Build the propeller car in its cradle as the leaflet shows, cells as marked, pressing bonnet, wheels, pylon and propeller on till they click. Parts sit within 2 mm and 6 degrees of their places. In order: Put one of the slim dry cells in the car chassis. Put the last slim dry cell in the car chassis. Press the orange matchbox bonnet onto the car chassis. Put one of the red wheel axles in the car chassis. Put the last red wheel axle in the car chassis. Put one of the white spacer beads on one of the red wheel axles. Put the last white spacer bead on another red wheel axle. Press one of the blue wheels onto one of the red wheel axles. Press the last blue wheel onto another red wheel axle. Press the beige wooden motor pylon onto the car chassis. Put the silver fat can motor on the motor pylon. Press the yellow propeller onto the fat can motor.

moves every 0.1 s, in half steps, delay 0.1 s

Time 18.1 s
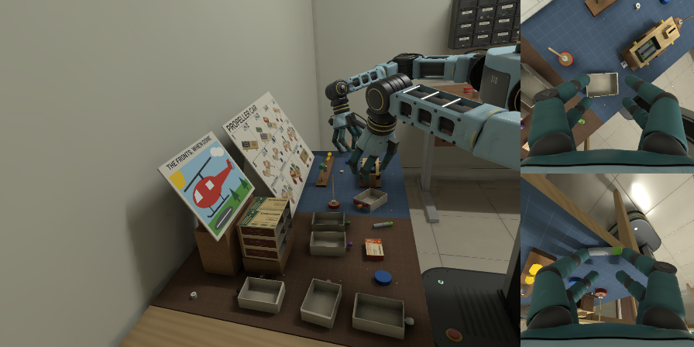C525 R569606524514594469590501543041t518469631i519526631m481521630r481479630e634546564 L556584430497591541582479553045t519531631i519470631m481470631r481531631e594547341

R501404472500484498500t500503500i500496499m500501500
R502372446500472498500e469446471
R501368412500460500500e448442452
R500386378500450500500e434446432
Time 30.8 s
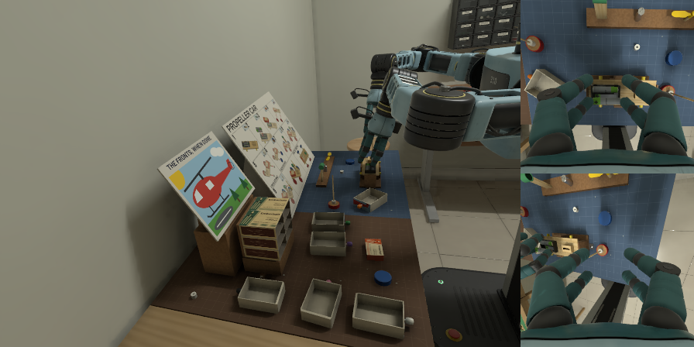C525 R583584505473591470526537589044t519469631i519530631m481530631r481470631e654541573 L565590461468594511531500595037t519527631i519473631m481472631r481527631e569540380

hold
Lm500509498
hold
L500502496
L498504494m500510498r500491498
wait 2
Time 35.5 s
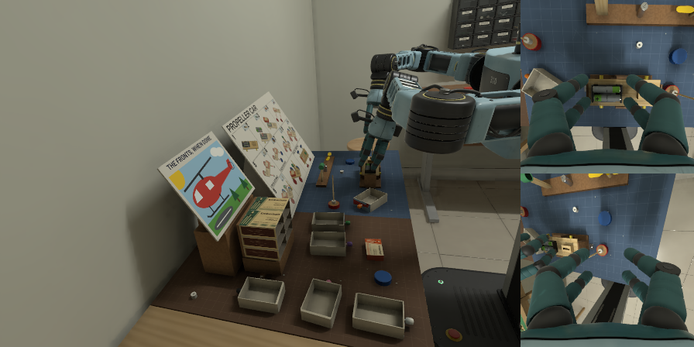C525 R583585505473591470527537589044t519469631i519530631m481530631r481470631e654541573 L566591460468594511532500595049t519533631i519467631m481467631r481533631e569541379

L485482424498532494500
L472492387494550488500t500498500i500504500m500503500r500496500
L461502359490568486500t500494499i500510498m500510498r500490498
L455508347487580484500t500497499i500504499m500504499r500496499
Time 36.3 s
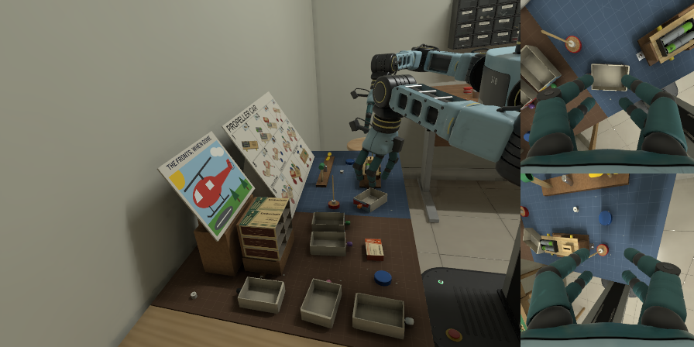C525 R583584505473591470526537589044t519469631i519530631m481530631r481470631e654541573 L557589425488598516583500556036t519527631i519474631m481474631r481526631e589545345

L453522348476592495500
L455526349478586497500
L457530359480574499500
L462534375484560501500
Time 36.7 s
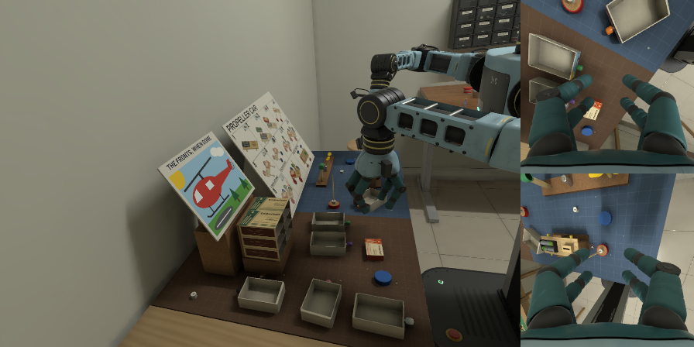C525 R583585505473591470527537589044t519469631i519530631m481530631r481470631e654541573 L549593400499600508600501506039t519528631i519473631m481473631r481527631e599547338

L475538413488538502500
L488538452492520502500
L497528482
L500514496496504500500
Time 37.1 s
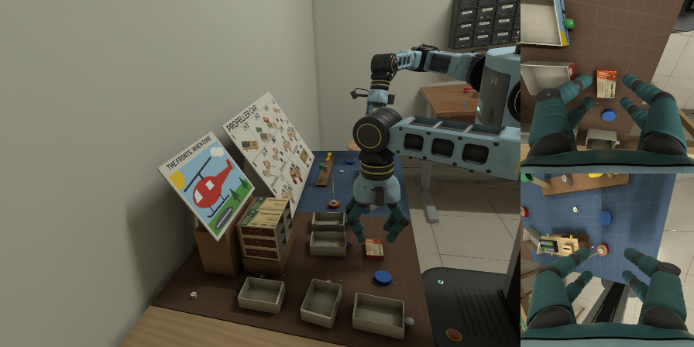C525 R583584505473591470527537589044t519469631i519530631m481530631r481470631e654541573 L545599384500600502598500479039t519528631i519473631m481473631r481527631e604548335

hold
hold
hold
L502508500
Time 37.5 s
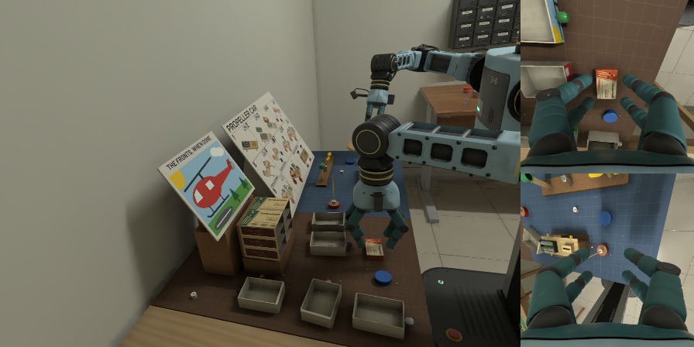C525 R583585505473591470527537589044t519469631i519530631m481530631r481470631e654541573 L544601383500600500597500478039t519528631i519473631m481473631r481527631e604548335

L500518500
L500524500
L500526500
L500522500
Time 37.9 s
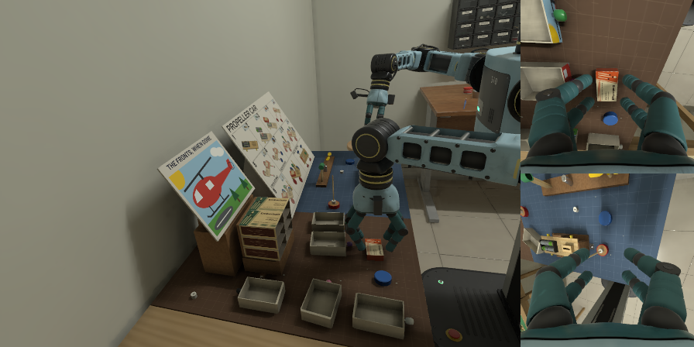C525 R583584505473591470527537589044t519469631i519530631m481530631r481470631e654541573 L544603383500600500597500478039t519528631i519473631m481473631r481527631e604548335

L502518500
L502510500
hold
hold
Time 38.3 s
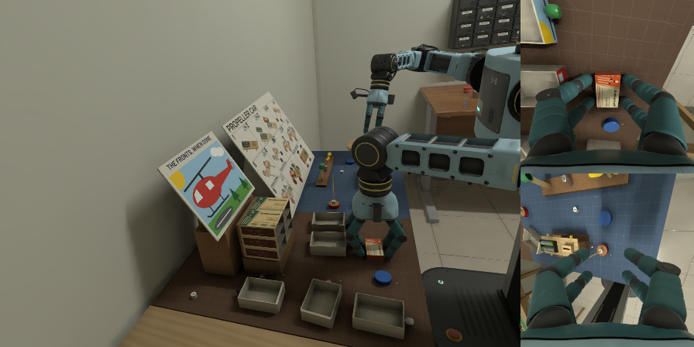C525 R583585505473591470527537589044t519469631i519530631m481530631r481470631e654541573 L544607383500600500597500478039t519528631i519473631m481473631r481527631e603549335

Lt500494500i500504500m500505500r500496500
hold
Lt500494500i500504500m500505500r500496500
Lt500495500i500504500m500505500r500496500
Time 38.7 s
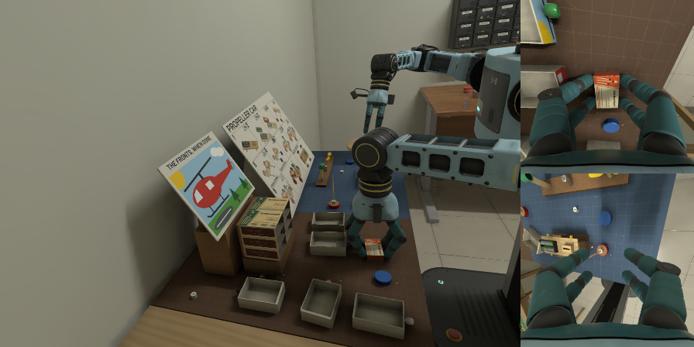C525 R583584505473591470527537589044t519469631i519530631m481530631r481470631e654541573 L544607383500600500597500478031t519523631i519475631m481477631r481524631e604549335

Lt500499500i500499500m500501500r500496500
Lt500495498i500507498m500507498r500494498
Lt500486494i500521493m500521492r500481493
Lt500478490i500533485m500533484r500470486
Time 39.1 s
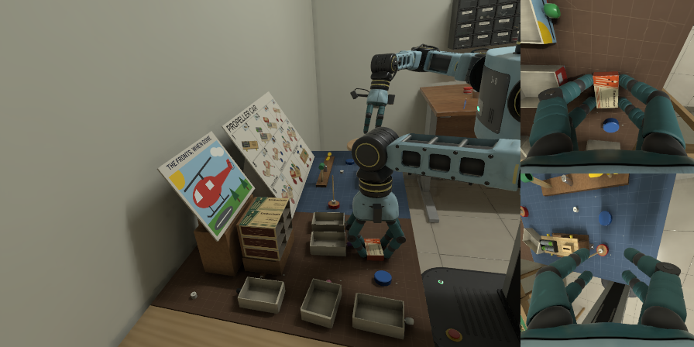C525 R583585505473591470527537589044t519469631i519530631m481530631r481470631e654541573 L544607383500600500597500478028t519520631i519476631m481478631r481522631e604549335

Lt500478490i500535483m500535482r500468484
Lt500478490i500535482r500468484
Lt500478490i500536482m500536481r500467484
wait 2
L507472516500486500500
L513448536500468500500
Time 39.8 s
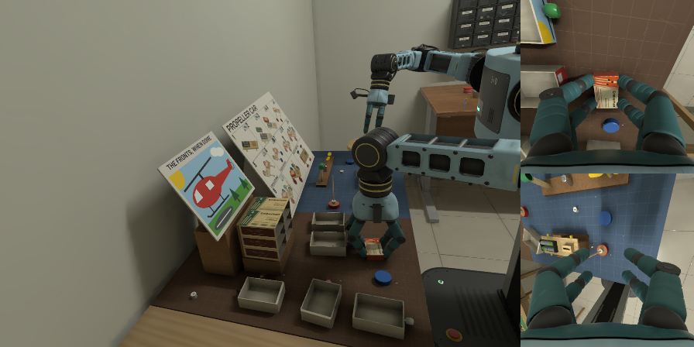C525 R583585505473591470527537589044t519469631i519530631m481530631r481470631e654541573 L544607383500600500597500478026t519519630i519477631m481479631r481521630e604549335

L522440567500440500500e471490517
Re502496500 L529450591500414500500e457488525
L533464601500398500500
L531474601500390500500
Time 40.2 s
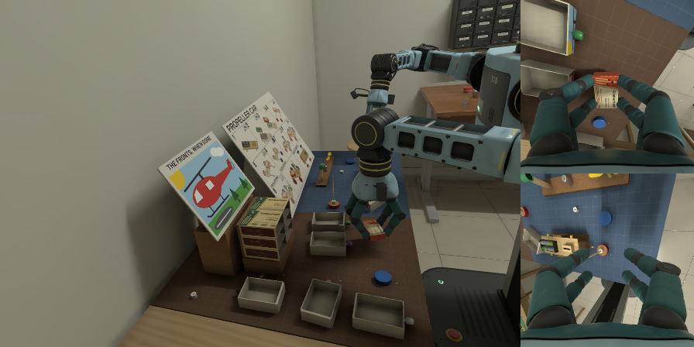C525 R583584505473591470527537589044t519469631i519530631m481530631r481470631e654541573 L547599392500600500600500506026t519519630i519477631m481479631r481521630e600547337

L531478595500388500500
L529480589502386500500
L529482585502386502500
L529484583502388500500e454488548
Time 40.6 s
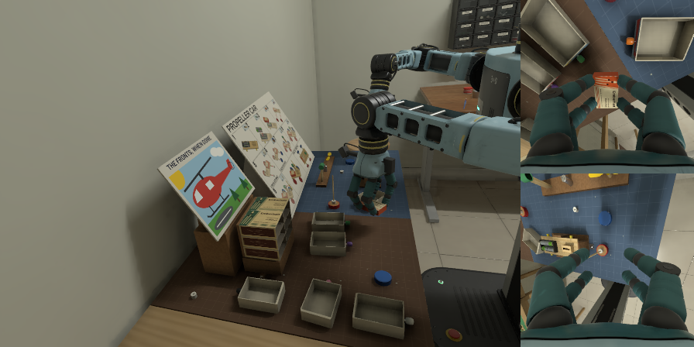C525 R583585505473591470527537589044t519469631i519530631m481530631r481470631e654541573 L551595408500600499576500565025t519519630i519477631m481479631r481521630e591546344

L529486583500388500500
L527486581500388500500
L527486581500386500500
L527486581502386500500
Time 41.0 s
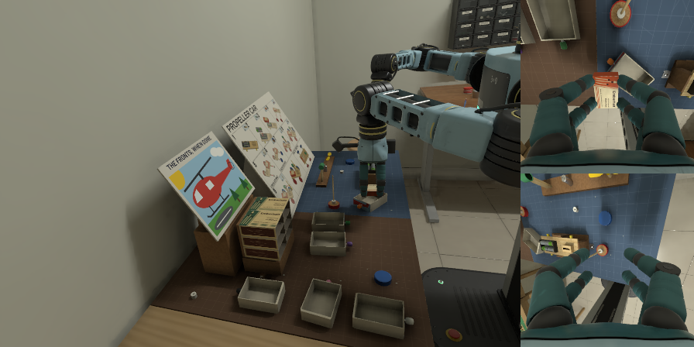C525 R583585505473591470527537589044t519469631i519530631m481530631r481470631e654541573 L555592422500600499522501598025t519519630i519477631m481479631r481521630e583545352

L529486585502386500500
L529486587502388500500e460482571
L531486593500388500500
L531486599500388500500
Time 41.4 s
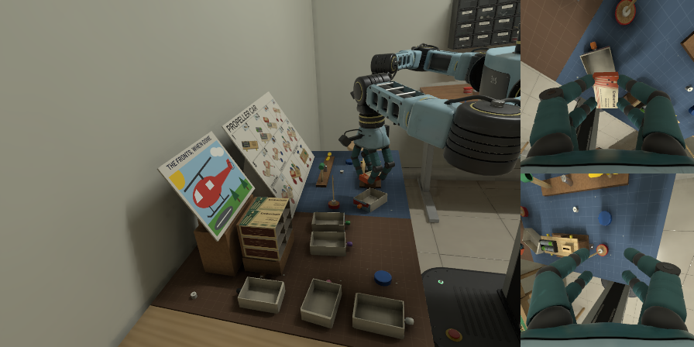C525 R583585505473591470527537589044t519469631i519530631m481530631r481470631e654541573 L560590437500600500458500591025t519519630i519477631m481479631r481521630e576543362

L536490607500392500500
L536494609502400500500
L529510583502428502500
L518522549502456502500
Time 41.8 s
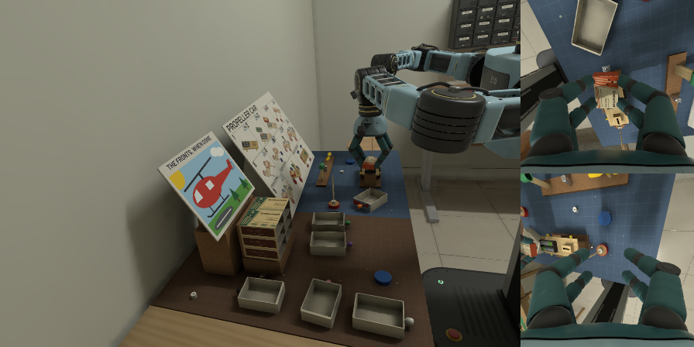C525 R583585505473591470527537589044t519469631i519530631m481530631r481470631e654541573 L565589454501600499413501549025t519519630i519477631m481479631r481521630e569540378

L509522520
hold
hold
hold
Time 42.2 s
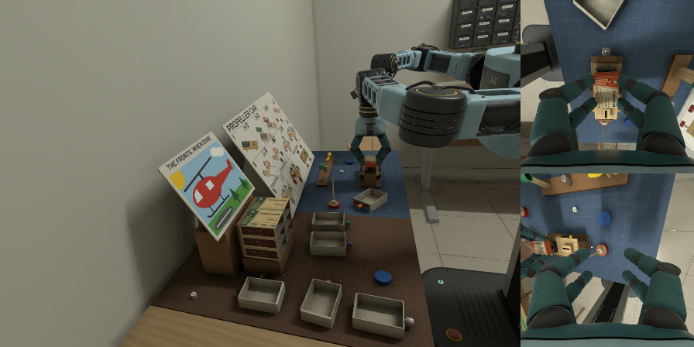C525 R583585505473591470526537589044t519469631i519530631m481530631r481470631e654541573 L567592460500600500405500531025t519519630i519477631m481479631r481521630e568540384

hold
L500502496502506496500
L500504496502512494500
L500504496
hold
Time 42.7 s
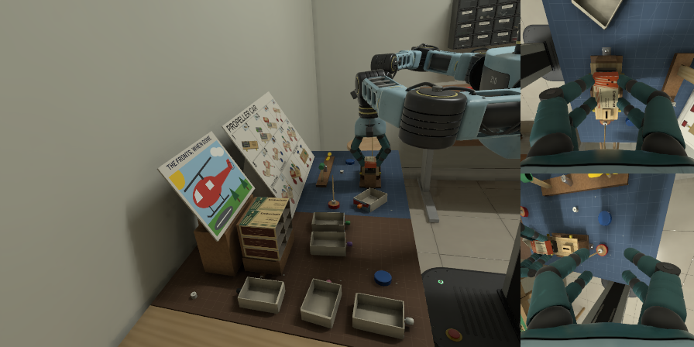C525 R583585505473591470527537589044t519469631i519530631m481530631r481470631e654541573 L567592460502600500406501534025t519519630i519477631m481479631r481521630e568541384

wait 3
Lt500479491m500536480r500468484
L502500496
L502500496498500500500
hold
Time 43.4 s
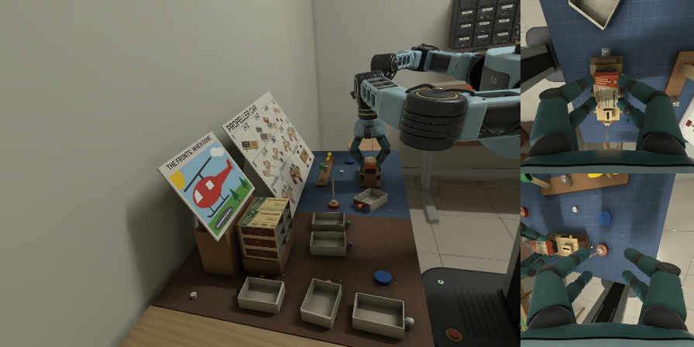C525 R583585505473591470527537589044t519469631i519530631m481530631r481470631e654541573 L567593460503600501407502536025t519519630i519477631m481479631r481521630e568541383

hold
hold
L502502500
L502504500
L502508500
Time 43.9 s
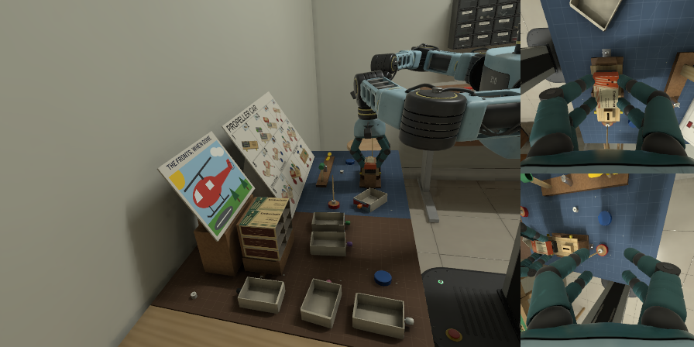C525 R583585505473591470527537589044t519469631i519530631m481530631r481470631e654541573 L567593460503600500407503536025t519519630i519477631m481479631r481521630e568541384

L502510498
L502512498
L502514498
hold
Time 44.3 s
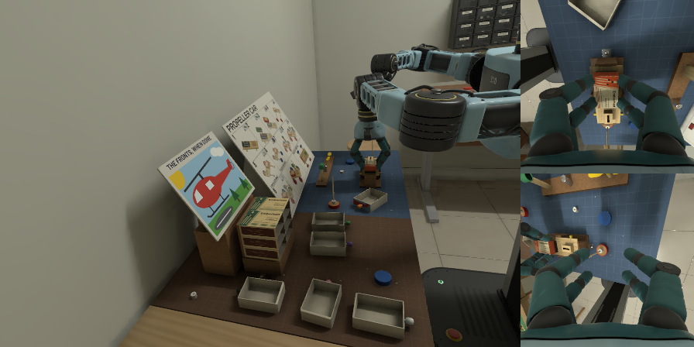C525 R583585505473591470527537589044t519469631i519530631m481530631r481470631e654541573 L567594460503600500407503536025t519519630i519477631m481479631r481521630e568542384

hold
hold
hold
L500508498
L500514498
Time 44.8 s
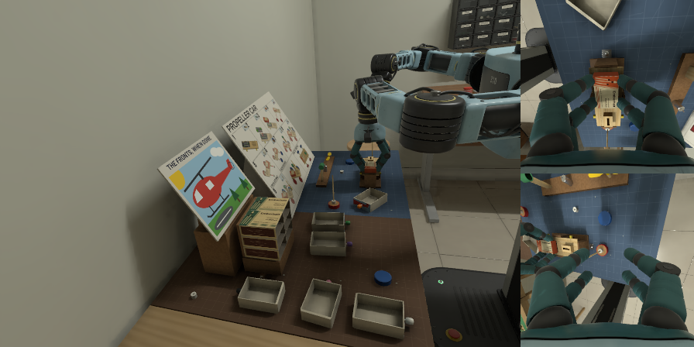C525 R583585505473591470527537589044t519469631i519530631m481530631r481470631e654541573 L567596460503600500407503536025t519519630i519477631m481479631r481521630e568543384

L502520500
L502524500
hold
L500522498500500498500t500477490i500535483m500535482r500467483
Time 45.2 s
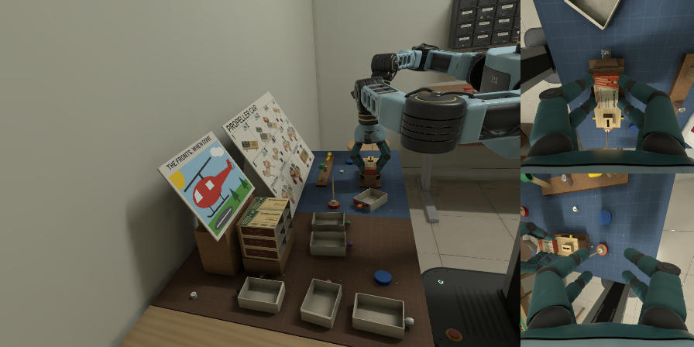C525 R583584505473591470526537589044t519469631i519530631m481530631r481470631e654541573 L567597460502600500407502536025t519519630i519477630m481479631r481521630e568543384

hold
hold
L502510498
L502500498
L502496498
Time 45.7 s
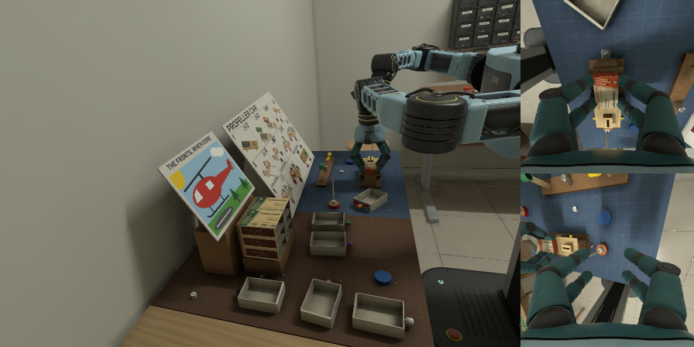C525 R583585505473591470526537589044t519469631i519530631m481530631r481470631e654541573 L567597460502600500407502536025t519519630i519477630m481479631r481521630e568543384

L502496498
L502496498
hold
hold
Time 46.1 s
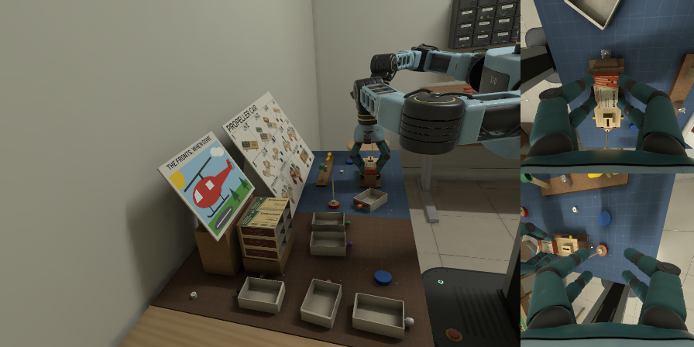C525 R583585505473591470527537589044t519469631i519530631m481530631r481470631e654541573 L567596460503600500407503536025t519519630i519477631m481479631r481521630e568543383

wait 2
L502500500
L502504500t500483493i500528489m500528488r500474489
Lt500494498i500510497m500510497r500491497
Lt500501500i500499500m500499500r500501500
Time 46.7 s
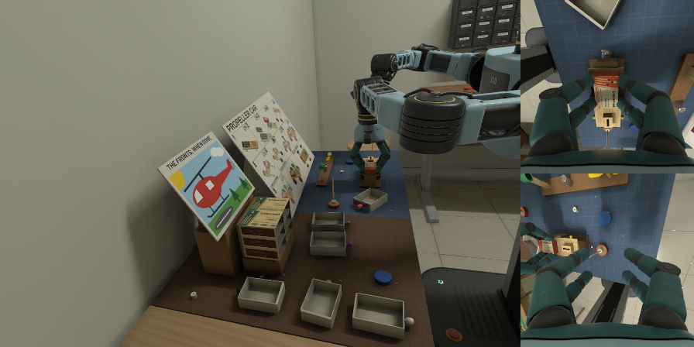C525 R583584505473591470527537589044t519469631i519530631m481530631r481470631e654541573 L567596460503600500407503536026t519519630i519477631m481478631r481521630e568543384

Lt500503500i500497500m500497500r500503500
Lt500505500i500495500m500495500r500505500
Lt500507501i500494500m500494500r500507501
Lt500506501i500496500m500494500r500509501
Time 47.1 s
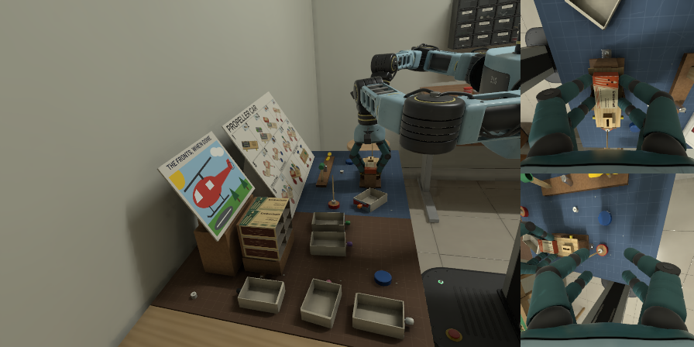C525 R583584505473591470527537589044t519469631i519530631m481530631r481470631e654541573 L567597460503600500407503536035t519524630i519473631m481475631r481523630e568543384

Li500499500m500494500r500510502
Lm500498500r500511502
Lm500501500r500512502
Lr500513502
Lm500501500r500514502
Lr500516502
Lr500517502
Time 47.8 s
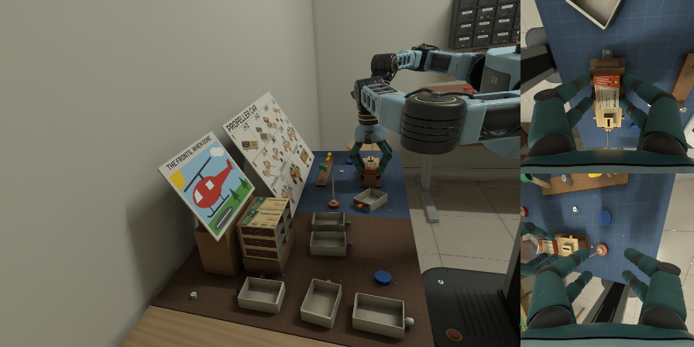C525 R583584505473591470526537589044t519469631i519530631m481530631r481470631e654541573 L567596460503600500407503537042t519528631i519470631m481471631r481524630e568543384

Lr500518502
hold
Lr500519501
Lr500520501
Lr500521501
Lr500522501
L496502500r500523501
Lr500524501
hold
R500496500500498500500i500499500m500499500r500501500 L496500500r500525501
R502478500500486502500t500504499i500494499m500494499r500506499 L496486500r500526501
R504462500500468502500t500501500i500499500m500499500r500500501 L494470500500502500500r500527500
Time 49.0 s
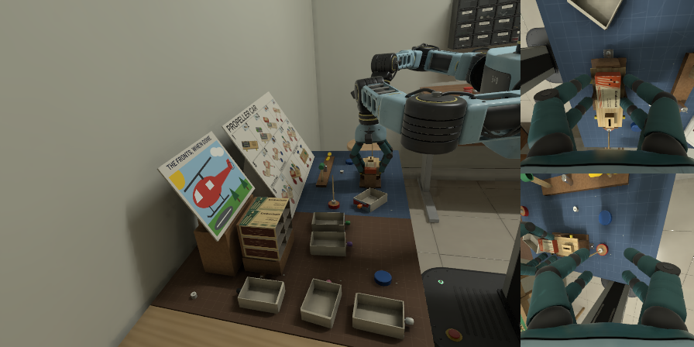C525 R583584505473591469526537589044t519469631i519530631m481530631r481470631e654541573 L567596460503600500407503537042t519528631i519470631m481471631r481532631e568543383

R510458500500442500500t500504499i500495499m500495499r500505499 L498462496500516500500r500499500
R516468499500418500500t500500501i500502501m500502501r500499501 L498462488500536502500r500484500
R514490498500400500500m500502500r500499500 L495468472500564500500r500482500
R510510498500394502500e460510487 L489474458500590500500r500488499e507492470
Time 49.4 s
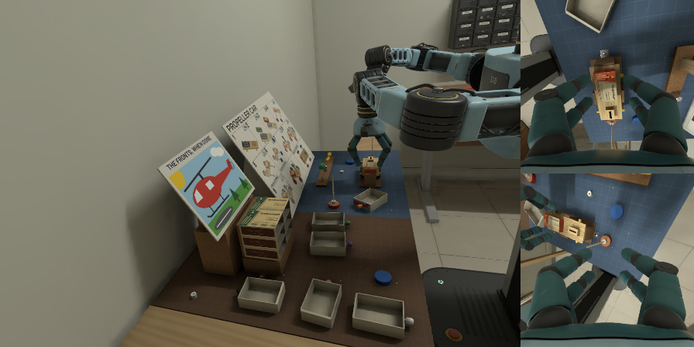C525 R584578506485591462494537593039t519472631i519527631m481527631r481473631e653540573 L566591459503600500412503548042t519528631i519470631m481471631r481538632e568541383

R506524498498400514500t500499500e472514491 L484478451502606502500e510494456
R506528498495410530500i500501500 L484482445506612506500
R506530500488420544500 L486486440516612509500
R506532502480432557500 L484490435528606513500r500499500
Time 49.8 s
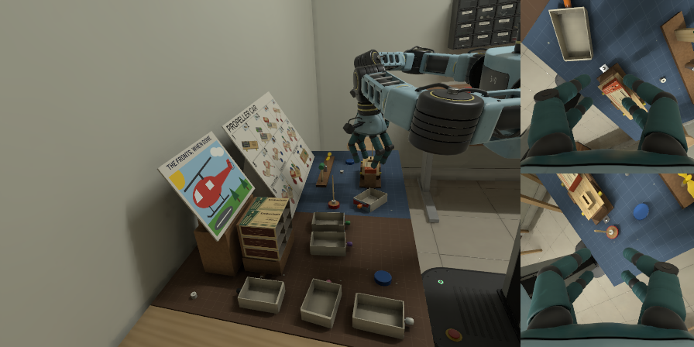C525 R586582505499590457442535574042t519471631i519529631m481529631r481471631e648543572 L563587451501600501454500589042t519528631i519470631m481471631r481530631e570540376

R506536502468452567500 L477490415551584516500
R508540502454472574500 L470490395565556516500
R510544502443488580500 L472490397556528512500
R510548502439500580500 L479490415538510509500
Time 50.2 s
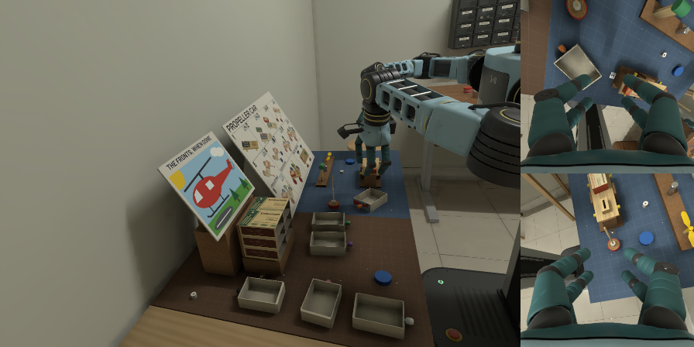C525 R586588505481576437414519548042t519471631i519529631m481529631r481471631e661550575 L559586437498596530499470596042t519529631i519471631m481471631r481529631e582545353

R506552508450506564500 L486492450
R502552512466510545500
R500540510 L496500494
R500522504492504512500 L500500496500500500500
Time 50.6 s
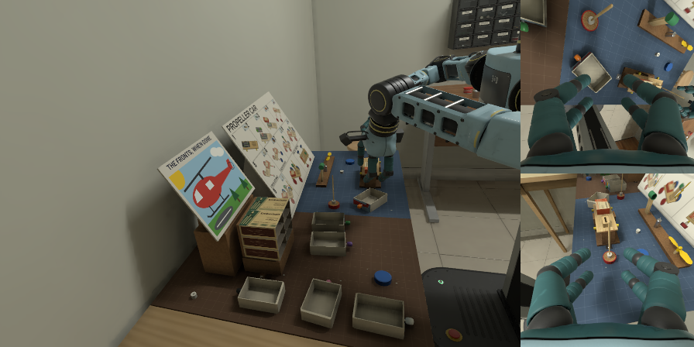C525 R586595505459545421412502547042t519471631i519529631m481529631r481471631e678554576 L557584429497591541502459591042t519528631i519471631m481471631r481529631e595547340

hold
hold
L502500500
R502500500
hold
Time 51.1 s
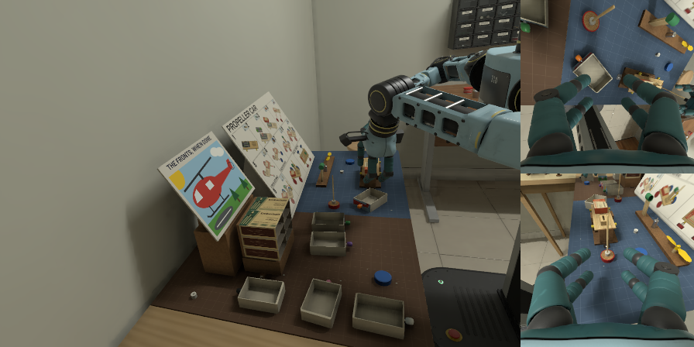C525 R586597505457542420412499548042t519471631i519529631m481529631r481471631e680555576 L557584429496591541502459591042t519528631i519471631m481471631r481529631e595547340

hold
R491502478
R481508459
R472512445
